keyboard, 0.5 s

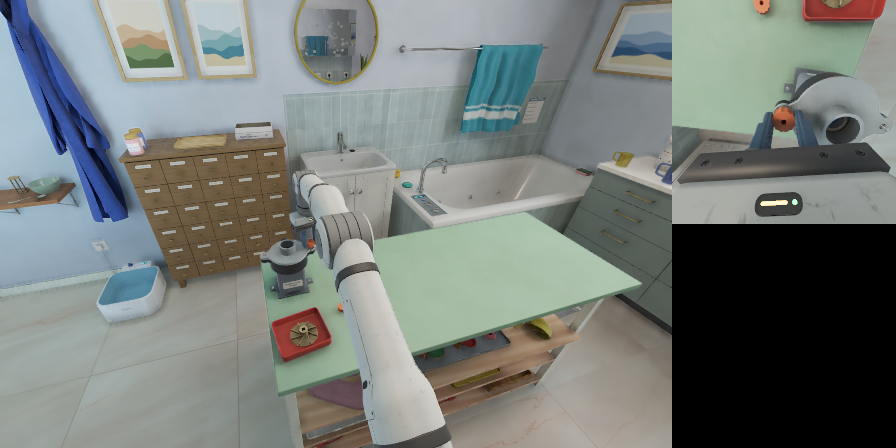R -89 596 784, 0 100 0, -87 0 -49, 29. Camera 1598, 0 55 83, 100 0 0

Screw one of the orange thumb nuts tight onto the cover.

> d1 q1 z14
